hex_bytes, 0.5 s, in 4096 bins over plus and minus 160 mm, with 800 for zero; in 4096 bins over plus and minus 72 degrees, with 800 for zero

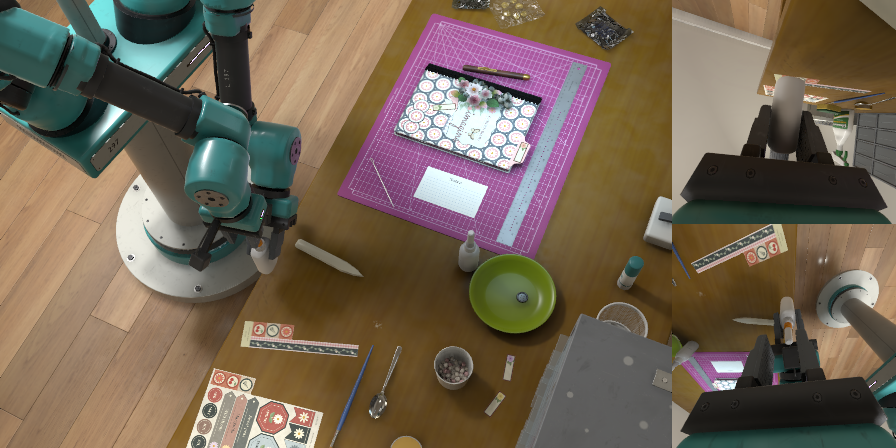R -276 1124 573, 0 100 0, -96 0 27, 29. L -270 1251 604, -20 64 -74, 96 0 -27, 31. Camera 1349, -10 88 46, 99 11 0

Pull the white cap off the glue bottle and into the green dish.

7D280285F800800800AFC7D77FD7E0800800800B7E
